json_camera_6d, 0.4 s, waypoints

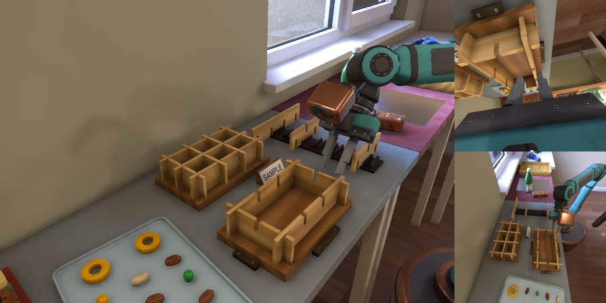R 226 31 720, -36 93 4, 74 31 -60, 27. Camera 1488, -4 -87 -50
{"arm": {"position": [0.226, 0.031, 0.720], "rotation": [0.569, 0.190, 0.800, 0.738, 0.311, -0.598], "gripper": 0.027}}

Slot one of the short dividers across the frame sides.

{"arm": {"position": [0.340, -0.046, 0.845], "rotation": [0.581, 0.183, 0.793, 0.729, 0.315, -0.608], "gripper": 0.027}}
